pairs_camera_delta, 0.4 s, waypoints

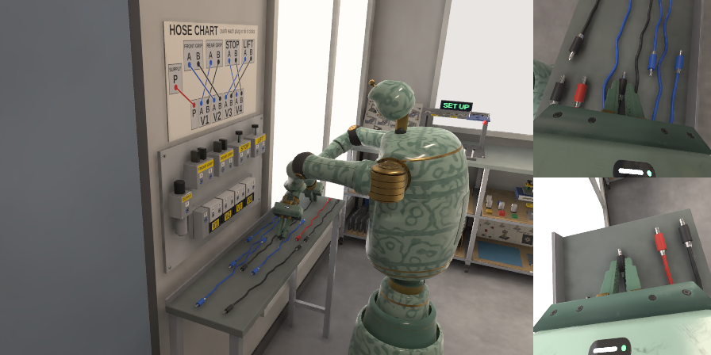R 223 99 2075, 22 55 81, 92 15 -36, 12. L 59 222 1698, -27 91 -31, -92 -15 36, 12. Base. Camera 773, 3 -95 -32

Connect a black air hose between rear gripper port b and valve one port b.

R: position x=-9 y=-25 z=-19 rotation rx=-0.5 ry=-0.3 rz=-0.1 grip=-12 | L: position x=-4 y=-21 z=-18 rotation rx=-0.1 ry=+0.3 rz=+0.4 grip=-12 | base forward=+0 left=+0 turn_left=+0.0
